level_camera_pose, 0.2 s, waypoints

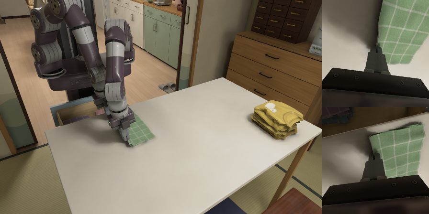R -218 612 834, 10 99 7, 84 -13 53, 2. L -123 612 686, 11 99 6, 83 -13 53, 2. Base. Camera 1420, 2 56 83, 100 -4 0
R445653459510599507584487553002 L469653422511599506583487553002 B500500500

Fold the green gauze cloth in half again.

R444654458511599508584486553000 L468654421511599506584487553000
